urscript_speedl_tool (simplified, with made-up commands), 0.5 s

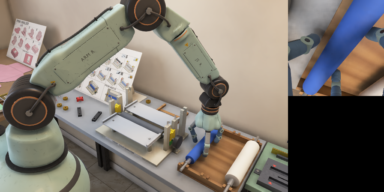R 228 608 703, -1 100 0, 78 1 -63, 82, tips 0 -36 147, 48 28 147, -48 28 147. Base. Camera 644, 0 49 87, 100 0 0

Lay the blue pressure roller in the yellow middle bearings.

speedl(in_tool([0.000, 0.000, 0.001, 0.00, 0.00, 0.00]), a=5)
rq_move(158)
set_thumb([0.000, 0.025, 0.006])
set_index([-0.029, -0.017, 0.000])
set_middle([0.029, -0.017, 0.000])
set_base([0.000, 0.000, 0.000])
